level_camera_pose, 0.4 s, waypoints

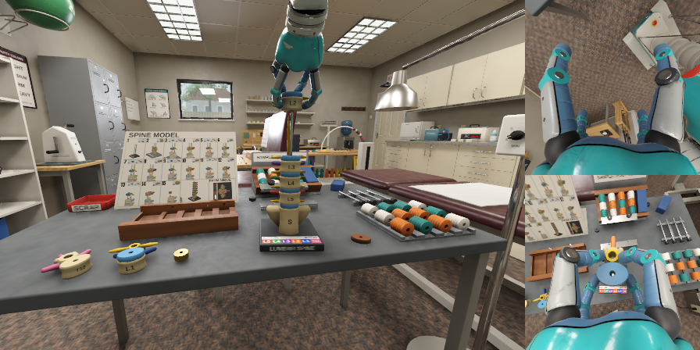R 62 -87 448, -3 64 77, 72 55 -43, 47, tips 0 -23 120, 19 0 120, 0 37 123, -36 0 123. L -358 -60 43, 0 100 0, 89 0 45, 126, tips 0 73 123, 73 0 123, 0 -73 123, -73 0 123. Base. Head -27 11. Camera 247, 0 19 98, 100 0 0
R516478362497564577572555457047t500500500i500500500m500500500r500500500 L410485261500600500589500545126t500500500i500500500m500500500r500500500 B500500500 E500500

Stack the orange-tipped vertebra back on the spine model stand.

R515488362497564577572555457032m500486496r514500496 E500501
